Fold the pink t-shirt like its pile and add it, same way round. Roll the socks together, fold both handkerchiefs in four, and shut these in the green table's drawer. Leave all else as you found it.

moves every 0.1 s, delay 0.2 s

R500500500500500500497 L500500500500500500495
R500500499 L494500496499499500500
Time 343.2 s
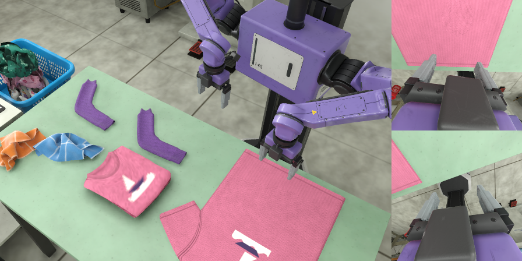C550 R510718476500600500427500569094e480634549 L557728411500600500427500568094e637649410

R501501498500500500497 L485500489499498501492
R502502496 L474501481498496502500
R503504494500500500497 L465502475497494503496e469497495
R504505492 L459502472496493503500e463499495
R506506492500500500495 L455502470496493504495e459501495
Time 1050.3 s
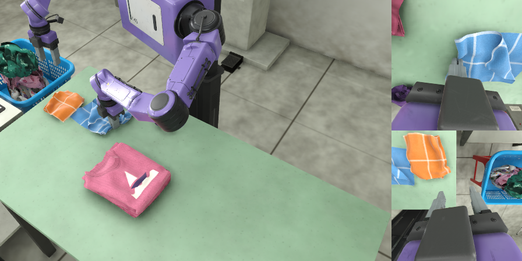C550 R352723534495600493408498539060e364661621 L418755477500600500427500569002e476675421

L497483502500497500500e497492499
L498480502500497499500e497492499
L497479501500497499500
L496479501500497500500
L497481502500497500500
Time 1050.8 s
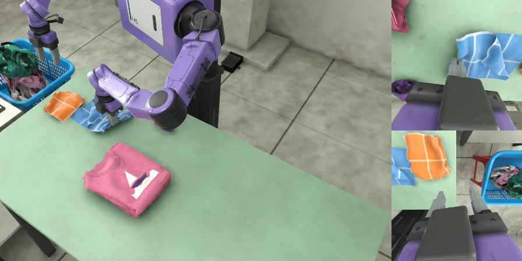C550 R352723534495600493408498539060e364661621 L417748478500600500424500565002e475671420

L498483502500497500500
L498487501
L499492500500498500500
hold
L500499500
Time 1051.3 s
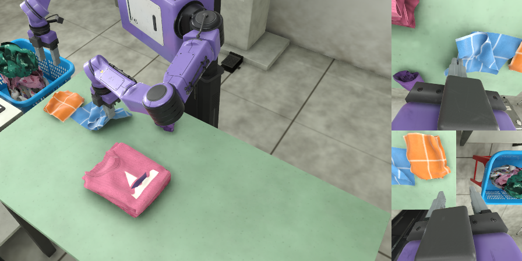C550 R352723534495600493408498539060e364661621 L416741479500600500422500562002e473667420

hold
hold
L500502498500502500500e502505500
L500505496500503500500
L500508493500504500500
L500510492500505500500
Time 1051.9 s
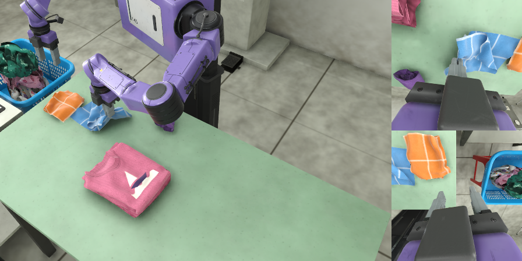C550 R352723534495600493408498539060e364661621 L416741478500600500422500563002e474668420

L500511492500505500500
L500511493500504500500
L501511494500503500500
L502511495
L503512496e505508500
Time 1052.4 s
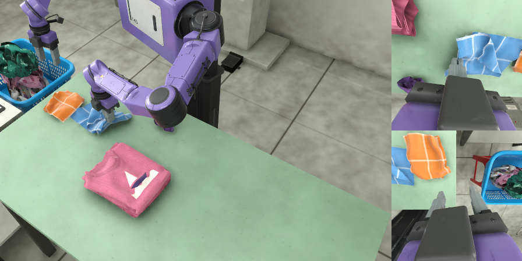C550 R352723534495600493408498539060e364661621 L416745475500600500426500568002e476670419

L503512496e505508500
L503512497e505508500
L503511497500500500510e504507500
L503507498500500500505
L502504498
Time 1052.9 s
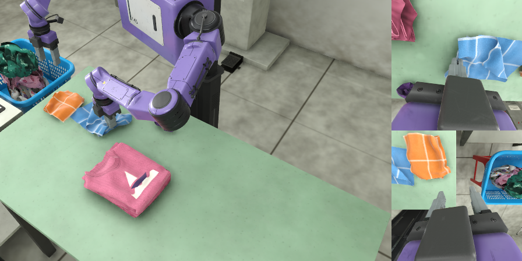C550 R352723534495600493408498539060e364661621 L417750473500600500427500568003e478673419

L502501499
L502500499500500500513
L502499499
L502499499500500500510
L501497500
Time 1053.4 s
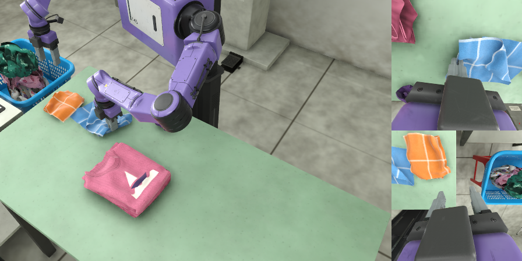C550 R352723534495600493408498539060e364661621 L418752473500600500427500568017e479674419

L501494500500500500504
L501485501
L501478501500500500504
L501475502e501488497
L502479503
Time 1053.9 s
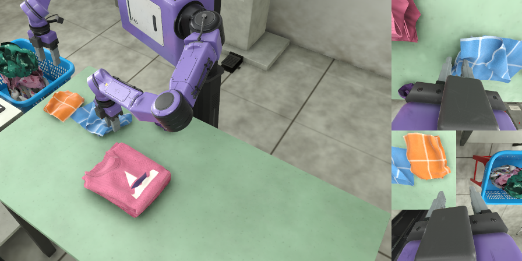C550 R352723534495600493408498539060e364661621 L418748472500600500427500568030e479670418

L504486505500498500500
L505492507500496500503
L507496510500492500500
L509498513500488500500
L511499515500484500500e497499501
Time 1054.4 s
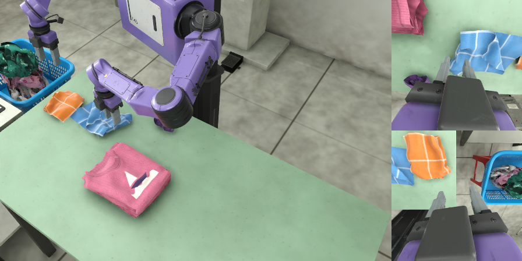C550 R352723534495600493408498539060e364661621 L420741475500600500425500566033e479667418

L513499517500481500503e495498502
L514499518500480500500e495499502
L515499519500479500500e494498502
L514499518500479500500e493499503
L513499517500480500504e492497503
